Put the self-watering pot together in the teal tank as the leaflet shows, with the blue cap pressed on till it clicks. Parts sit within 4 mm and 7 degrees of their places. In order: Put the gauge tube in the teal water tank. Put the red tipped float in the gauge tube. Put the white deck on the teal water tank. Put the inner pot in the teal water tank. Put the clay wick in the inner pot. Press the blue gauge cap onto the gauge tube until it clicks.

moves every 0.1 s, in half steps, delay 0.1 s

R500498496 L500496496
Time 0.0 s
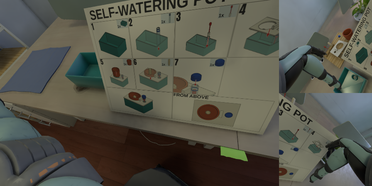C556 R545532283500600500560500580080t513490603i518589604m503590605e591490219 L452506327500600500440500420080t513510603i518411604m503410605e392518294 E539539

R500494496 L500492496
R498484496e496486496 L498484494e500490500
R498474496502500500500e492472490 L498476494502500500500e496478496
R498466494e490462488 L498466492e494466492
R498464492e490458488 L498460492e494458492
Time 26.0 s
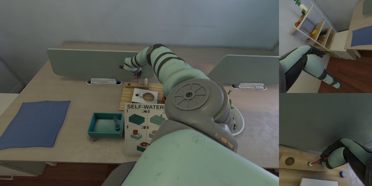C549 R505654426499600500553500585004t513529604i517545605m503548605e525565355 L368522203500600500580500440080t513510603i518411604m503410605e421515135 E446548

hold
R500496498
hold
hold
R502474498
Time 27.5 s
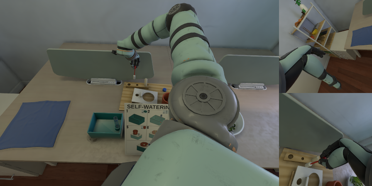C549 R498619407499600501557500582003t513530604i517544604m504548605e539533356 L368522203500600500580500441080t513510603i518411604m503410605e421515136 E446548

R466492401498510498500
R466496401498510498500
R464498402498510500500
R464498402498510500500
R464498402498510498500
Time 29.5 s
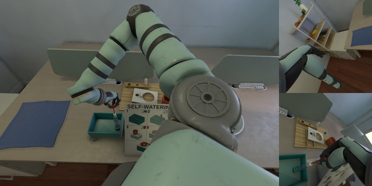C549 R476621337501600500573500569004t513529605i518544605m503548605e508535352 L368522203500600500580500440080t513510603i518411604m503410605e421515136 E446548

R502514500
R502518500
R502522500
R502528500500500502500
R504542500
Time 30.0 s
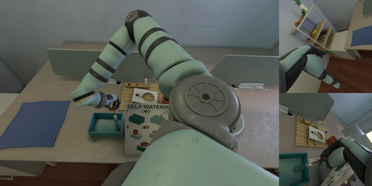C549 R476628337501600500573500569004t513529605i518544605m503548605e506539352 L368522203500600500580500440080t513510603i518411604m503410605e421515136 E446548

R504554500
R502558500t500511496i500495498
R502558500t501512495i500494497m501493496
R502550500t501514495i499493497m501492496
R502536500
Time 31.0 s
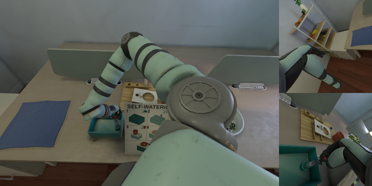C549 R476646337500600500573500569004t513529604i518544605m503547605e502553351 L368522203500600500580500440080t513510603i518411604m503410605e421515136 E446548

Rt500503499i500499499m500498499
Rt500499500i500501500m500501500
Rt500499500i500502500
Rt500499500i500502500m500502500
Rt500498500i500503500m500503500
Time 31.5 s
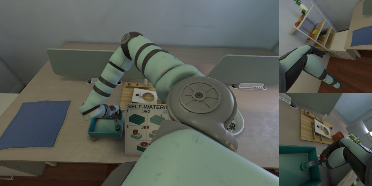C549 R476646337500600500573500569007t513527605i518546605m503549605e502553351 L368522203500600500580500440080t513510603i518411604m503410605e421515136 E446548

Rt500496500i500504500m500504500
Rt500497499i499504500m500504500
Rt500499499i499504500m500504500
Rt500501500
Ri500502501
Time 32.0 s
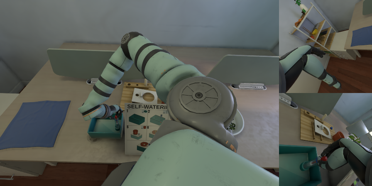C549 R476646337500600500573500569015t513525604i517550604m503554605e502553351 L368522203500600500580500440080t513510603i518411604m503410605e421515136 E446548

Rm500500501
hold
Rm500498500
Ri501500500
hold
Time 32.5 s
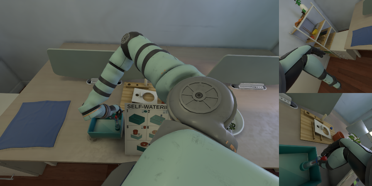C549 R476646337500600500573500569014t513525604i518551605m503553605e502553351 L368522203500600500580500440080t513510603i518411604m503410605e421515136 E446548

hold
hold
Ri500499500
R502486504t500495500i499508500m500506500
R501466512t500489500i500517500m500514500
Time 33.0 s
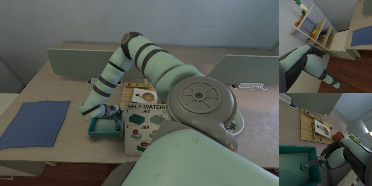C549 R476645338500600500573500569015t513524604i518552605m503554605e503552351 L368522203500600500580500440080t513510603i518411604m503410605e421515136 E446548

R501462518500508500500t500484500i500519500m500517500
R501476522498522500500t500482500i500518500m500517500
R501490522498532500500t500482500i500516500m500516500
R501496518498534498500t500482499i500517500m500517500
R501498516498536498500t500486499i500510500m500514500
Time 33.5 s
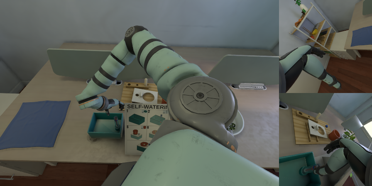C549 R475640343501600498585500552069t513499605i518581606m503580605e506549353 L368522203500600500580500440080t513510603i518411604m503410605e421515136 E446548

R503498516500538500500t500491499i500507499
R501496518500538500500
R501496522498538500500
R501498524498536500500
R501498524498536500500
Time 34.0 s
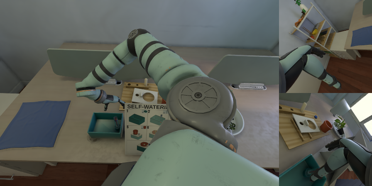C549 R475640348501600497598500518080t513490604i518588604m503589605e508552353 L368522203500600500580500440080t513510603i518411604m503410605e421515136 E446548

R501498524498538500500
R503498524500538500500
R501498526500536500500
R501498524498536500500
R501498524498538500500
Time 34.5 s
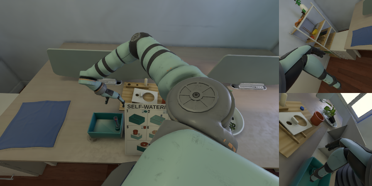C549 R474640355500600495598499482080t513490604i518588604m503589605e510555353 L368522203500600500580500440080t513510603i518411604m503410605e421515136 E446548

R501498524500538500500
R501498524500536500500
R501498524498536500500
R503498524498536500500
R505500524500536500500
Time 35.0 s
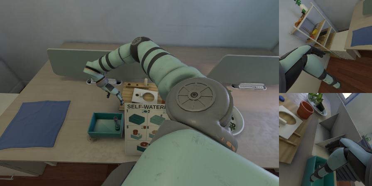C549 R474640362498600494586498449080t513490604i518588604m503589605e510559353 L368522203500600500580500440080t513510603i518411604m503410605e421515135 E446548

R505500524500538500500
R505500522498538500500
R505500522498536500500
R507500522500536500500
R509502520500538500500
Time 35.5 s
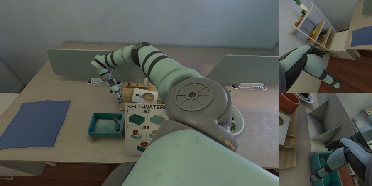C549 R474641368497600493562497422080t513490604i518588604m503589605e511563353 L368522203500600500580500440080t513510603i518411604m503410605e421515135 E446548

R509502520500538500500
R509502520498536500500
R511502520498536500500
R513502517500538498500
R513502517500538500500
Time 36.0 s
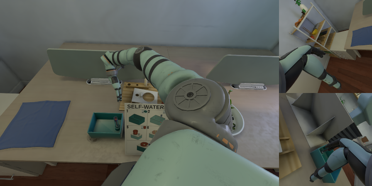C549 R476642374495600493530495405080t513490604i518588604m503589605e513567352 L368522203500600500580500440080t513510603i518411604m503410605e421515135 E446548

R515504517498538500500
R515504517498536500500
R517504517500536500500
R517504515500538500500
R519506515498538500500
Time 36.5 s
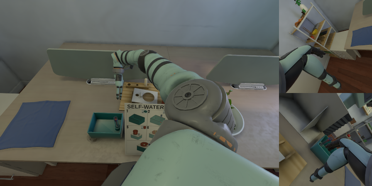C549 R480644379494600494494494400080t513490604i518588604m503589605e518571353 L368522203500600500580500440080t513510603i518411604m503410605e421515135 E446548

R519506515498538500500
R519506513498536500500
R523508513500536500500
R523508513500538500500
R525506513498538500500e550510500
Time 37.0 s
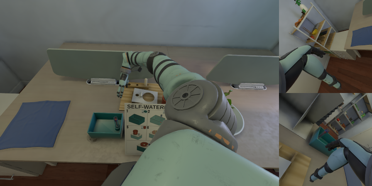C549 R484647384492600495459492409080t513490604i518588604m503589605e528573353 L368522203500600500580500440080t513510603i518411604m503410605e421515135 E446548

R525508511498538500500
R525508511498538500500
R525508513500536500500
R525510511500536500500
R525508511498538500500
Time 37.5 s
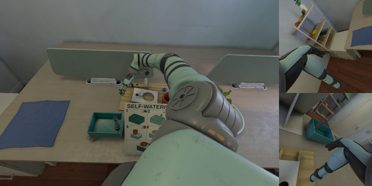C549 R491649388492600497430492429080t513490604i518588604m503589605e541574353 L368521203500600500580500440080t513510603i518411604m503410605e421515136 E446548

R523508511498538500500
R525508511500538500500
R525508511500538500500
R525508513498536500500
R525508511498536500500
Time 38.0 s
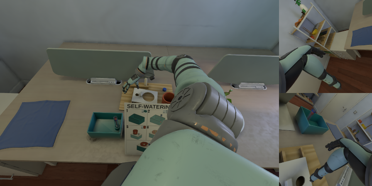C549 R497652392491600498409491459080t513490604i518588604m503589605e552574351 L368521203500600500580500440080t513510603i518411604m503410605e420515136 E446548

R523508511500538500500
R523510511500538500500
R525508511500536500500
R525508511500536500500
R523508511498534500500
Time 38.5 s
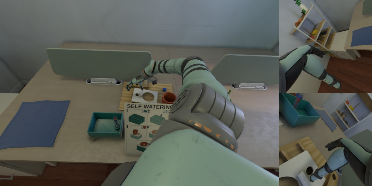C549 R503656396491600500401492494080t513490604i518588604m503589605e561574349 L368521203500600500580500440080t513510603i518411604m503410605e420515136 E446548

R518506509498530500500
R514504505500522500500
R510502504502514500500
R508500502500508500500
R502496498500504500500
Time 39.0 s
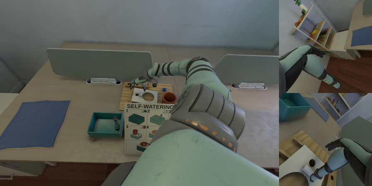C549 R506657398492600500401492513080t513490604i518588604m503589605e564574347 L368521203500600500580500440080t513510603i518411604m503410605e420515136 E446548

R500496498
hold
hold
R500516498
R500536498
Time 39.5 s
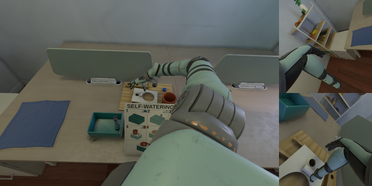C549 R506659398492600501401492513080t513490604i518588604m503589605e564575347 L368521203500600500580500440080t513510603i518411604m503410605e420515136 E446548

R500548498
R500552498
R502544498
R502530498502500502500
R500514498
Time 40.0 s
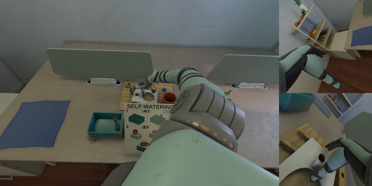C549 R506672398491600501401491513080t513490604i518588604m503589605e556586345 L368521203500600500580500440080t513510603i518411604m503410605e421515136 E446548

hold
hold
hold
Rt500502501i500497501m500497500
Rt500507501i500492501m500491500
Rt500512501i500488501m500488500
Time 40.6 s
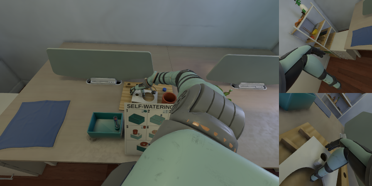C549 R506672398491600501401491513080t513492604i518585606m503585605e556586345 L368521203500600500580500440080t513510603i518411604m503410605e420515136 E446548

Rt500509501i500489500m500488500
Rt500504501i500499500m500499500
Rt500516503i499491502m501495500
Rt500527501i499483502m501492500
Rt501529500i499480501m500490500
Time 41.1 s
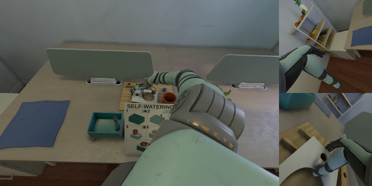C549 R506672398491600501401490513065t513501606i518579606m504579605e556586345 L368521203500600500580500440080t513510603i518411604m503410605e420515136 E446548

Rt501529499i499478499m500487499
hold
Ri500478499
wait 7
R502470498
R502442498
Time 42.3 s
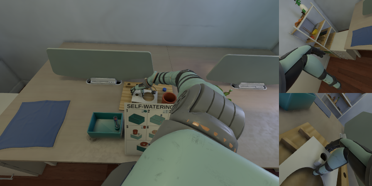C549 R506672398491600501401490513064t513502606i518578606m503579605e558584345 L368521203500600500580500440080t513510603i518411604m503410605e420515136 E446548

R502416498
R498400496
R487396489
R477402483498498500500
R475430481498486500500
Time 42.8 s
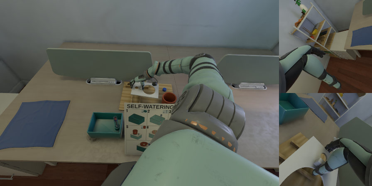C549 R504648397491600502401491513064t513502606i518578606m503579605e568563348 L368521203500600500580500440080t513510603i518411604m503410605e420515136 E446548

R477462483500474500500
R479480487500468500500
R483486489500464500500
R485488489502464500500
R483488487502464500500
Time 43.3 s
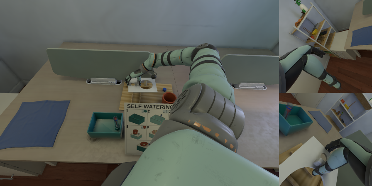C549 R499640393491600500401491486064t513502606i518578606m503579605e564562350 L368521203500600500580500440080t513510603i518411604m503410605e420515136 E446548

R481488485500464500500
R481490485500464500500
R479492485502464500500
R477492485502464500500
R477492485502464500500
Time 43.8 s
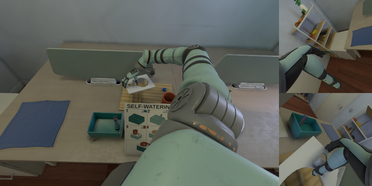C549 R493639389491600498412491453064t513502606i518578606m503579605e556565353 L368521203500600500580500441080t513510603i518411604m503410605e420515136 E446548

R477494483502464500500t501527499
R477494481502464498500
R477496481502464498500
R477496481502464500500
R477496481502464500500
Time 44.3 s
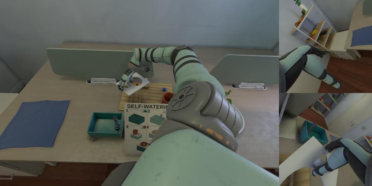C549 R487638384492600497433492426064t513501606i518577606m503578605e545567355 L368521203500600500580500440080t513510603i518411604m503410605e421515136 E446548

R477496481502464500500
R479496481502464500500
R481496481502466498500
R483496479502466498500
R483496479502464500500
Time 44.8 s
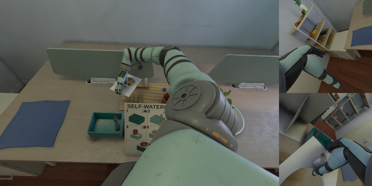C549 R481638379494600496462494408064t513501606i518577606m503578605e534567355 L368521203500600500580500440080t513510603i518411604m503410605e421515136 E446548

R483496479502464500500
R483496477502464500500
R485496479502464500500
R489496478502464498500
R489496476502464498500
